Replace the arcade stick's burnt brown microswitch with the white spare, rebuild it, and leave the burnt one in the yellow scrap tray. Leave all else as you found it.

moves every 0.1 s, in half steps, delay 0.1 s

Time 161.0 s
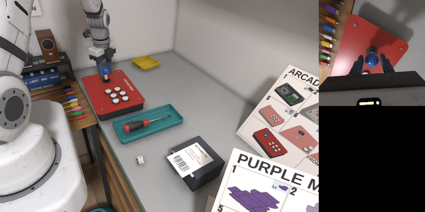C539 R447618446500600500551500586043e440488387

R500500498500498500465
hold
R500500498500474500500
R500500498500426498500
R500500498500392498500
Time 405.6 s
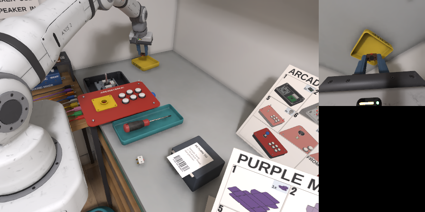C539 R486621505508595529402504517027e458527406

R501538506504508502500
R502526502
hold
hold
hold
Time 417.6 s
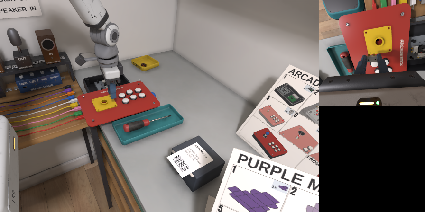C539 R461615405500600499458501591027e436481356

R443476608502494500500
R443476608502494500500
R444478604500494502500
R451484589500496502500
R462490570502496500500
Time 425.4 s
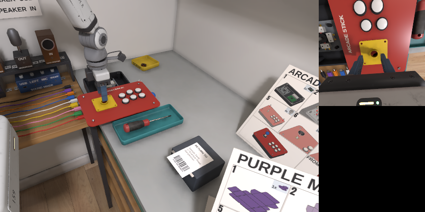C539 R452621406500600500548500412046e431483361

R503506494
R505514489
R505522491
R502528498
R500524500
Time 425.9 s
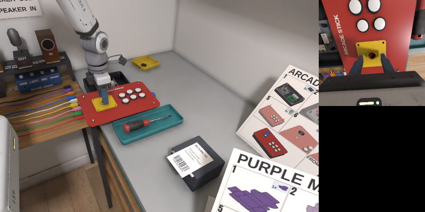C539 R453624405500600500548500412046e433484362

R500514500
hold
R500502500
R500500500500500500460
R500500500500500500460
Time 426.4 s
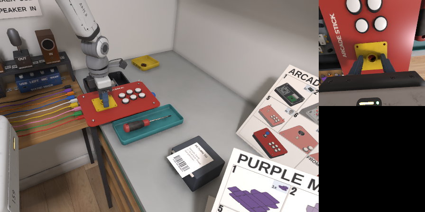C539 R453627405500600500548500412046e434487364

R500500500500500500460
R498500500500500500460
hold
hold
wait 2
R500480500
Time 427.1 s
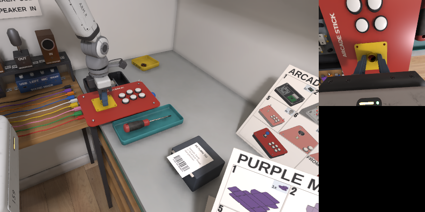C539 R453627405500600500548500412029e433487364

R500460504
R498456514
R497466528
R492472555
R488472581
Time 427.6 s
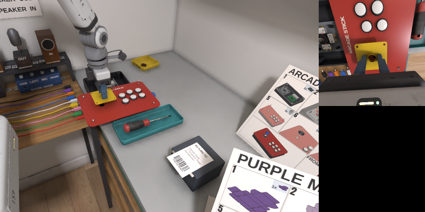C539 R453619408500600500548500412029e431483361

R484470599
R484470605
R483470607
R484472601
R489482575
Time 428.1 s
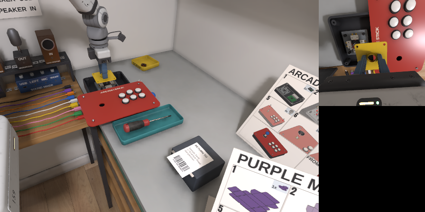C539 R449612433500600499548499412029e427489369

R493494545
R497504524
R499512512
R499522506
R500528502
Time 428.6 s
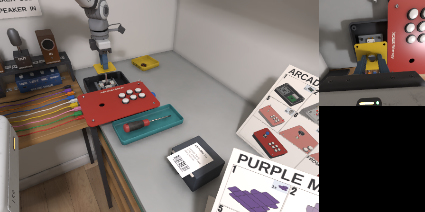C539 R447611446500600500548500412029e425496374

R500520500
hold
hold
R498498500
hold
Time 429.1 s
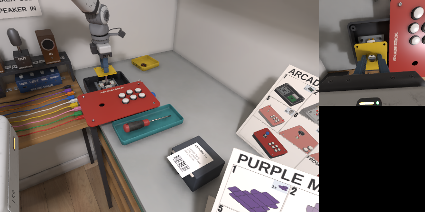C539 R447614446500600500548500412029e426498376

hold
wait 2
R500514500
R500532500500502500500
R500546502
R500550502
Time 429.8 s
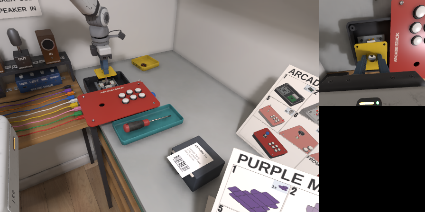C539 R447618446500600500547500412029e426500377

R500544500
R500534500
R500518500
R500506500
hold
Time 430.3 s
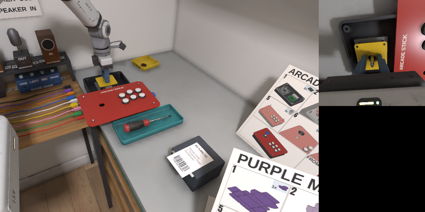C539 R447628446500600500547500412029e427506381

hold
hold
hold
R502498498
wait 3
R500502502
R500504502500498500500
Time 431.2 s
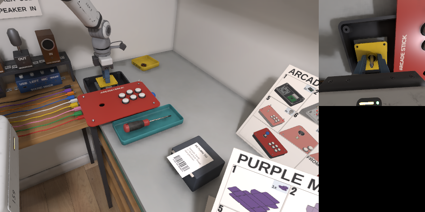C539 R447628446500600500547500412029e427506380

R498508500
R498512500
R500512500
R500510500
hold
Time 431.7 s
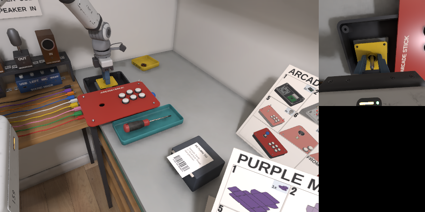C539 R447630446500600500548500412029e427507381

hold
R500500500500500500515
hold
hold
hold
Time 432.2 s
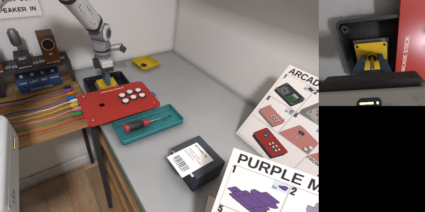C539 R447631446500600500548500412035e427508381

R500496500
R500472500
R500446500
R500428498
R503424494500500500540
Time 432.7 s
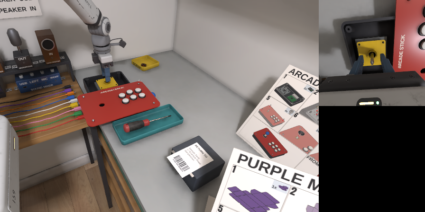C539 R447623446500600500548500412044e427504380

R507444491500500500540
R512470485500500500540
R524490471500500500535
R536496454
R552500434
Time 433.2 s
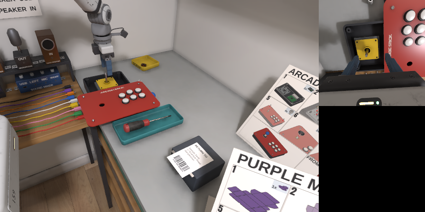C539 R451613441500600500548500412073e427495373

R562502421
R567504413
R566504415
R555506430
R541508446
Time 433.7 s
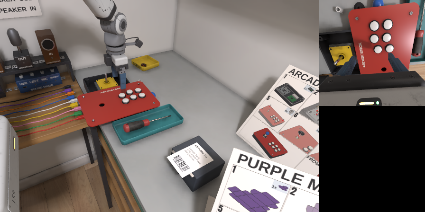C539 R468614420500600501548501412086e436488364

R524512469
R512518483
R505530493
R502534498
R502522500
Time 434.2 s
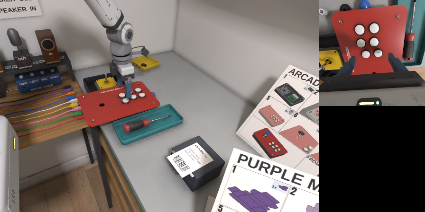C539 R472618414500600500548500412086e441489361

hold
hold
hold
R498522500
R498540500
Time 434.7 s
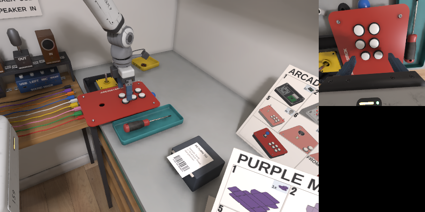C539 R473621414500600500548500412086e442490363

R500538500
R500520500
R500508500
hold
hold
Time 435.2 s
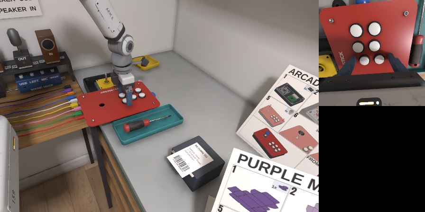C539 R473628414500600500548500412086e443495366

R500502500500498500460
R500502500500498500460
R500502500500500500460
R500502500502500500460
R500502500502500500490
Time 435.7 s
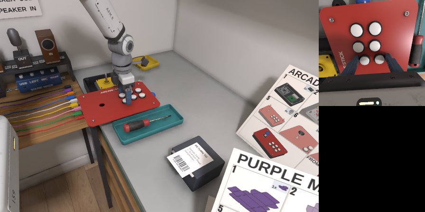C539 R472628414500600499548500412072e443495366

R500502500500500500490
R500502500500500500490
hold
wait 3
R500480500
R500458500
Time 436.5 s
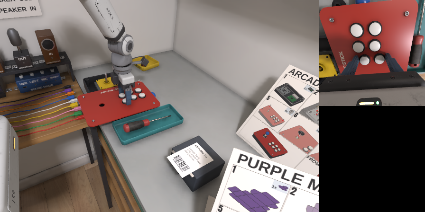C539 R472628413500600500548500412071e443495366

R498436502500506500500
R496428502500512502500
R494448503500516502500
R493474505500520500500
R489490509500532500500
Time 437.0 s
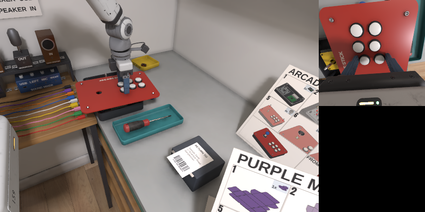C539 R472614414500600500540500408071e440487360

R484494512500548500500
R482496514500560500500
R480498516500564502500
R478498518500568502500
R478498518500568502500
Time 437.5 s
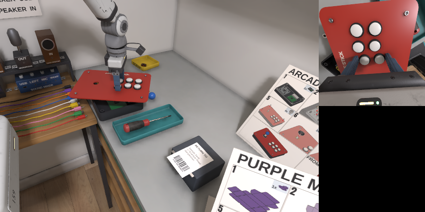C539 R467614418500600500490500401071e437486361

R478496518500568500500
R478498516500568500500
R478498516500568502500
R478498516502566502500
R482498516502560500500
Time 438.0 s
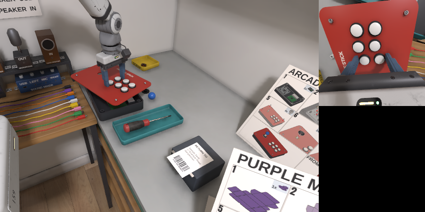C539 R461614423500600499431499427071e434487364

R484500512500550500500
R491500507500530502500
hold
hold
hold
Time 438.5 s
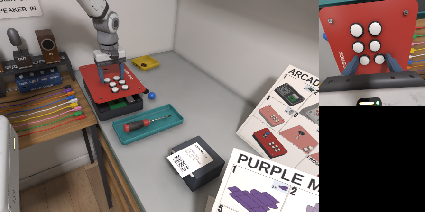C539 R459614425499600500413499451071e433488365

R498496500500500498500
R498504500
R498518500
R500534500
R500548500
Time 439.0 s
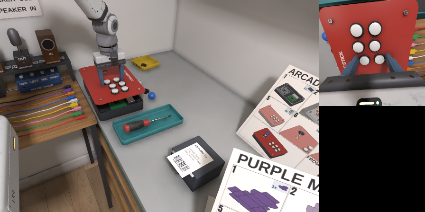C539 R459617425500600500413500451071e433489366

R500546500
R500536498
R500522498502502500500
R500516498
R500510500
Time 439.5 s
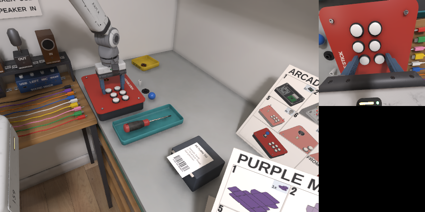C539 R459627425500600500412500452071e435496371

hold
hold
R500502500500500500515
hold
hold
hold
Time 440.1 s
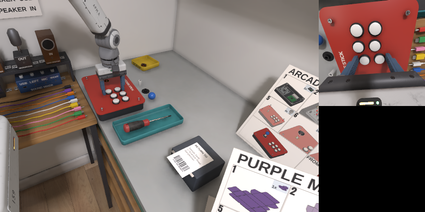C539 R459628425500600500412500452072e435497371

R498500498
R498480498500498498500
R500458496500496498461
R503454490502492496500
R506466485503486492500
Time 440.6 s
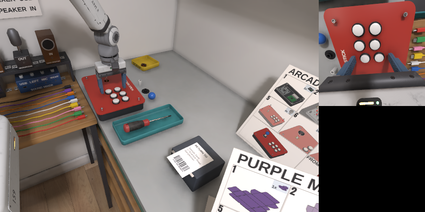C539 R459625425500600500413500451086e434494369

R513480473506474487500
R517490462506462483500
R524494450505452476500
R527498445503446470500
R524498446503450470500
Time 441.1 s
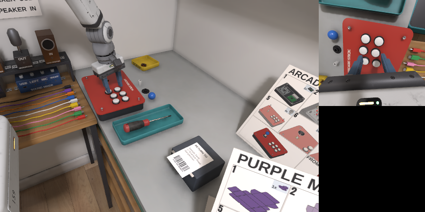C539 R463619416513599507431514429047e432485362

R519498454501458476500
R516498464498466480500
R514500469498470480500
R514498469498472482500
R514498467496472479500
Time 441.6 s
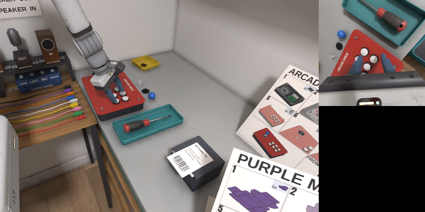C539 R468619405529595515464525410047e432480357

R516498466495470477500
R516498468495468477500
R518498464495468477500
R524498452492460469500
R527496439485448456500
